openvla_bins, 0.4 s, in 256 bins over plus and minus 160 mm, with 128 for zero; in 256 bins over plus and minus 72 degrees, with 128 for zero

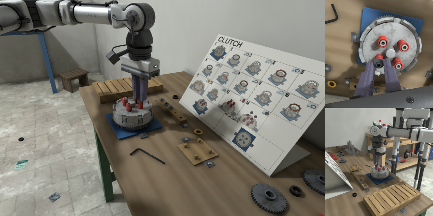R -70 -40 618, -5 86 50, -80 -34 50, 18. Base. Camera 392, 5 -86 -51

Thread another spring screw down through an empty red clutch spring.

128 125 127 132 58 87 41 128 128 128
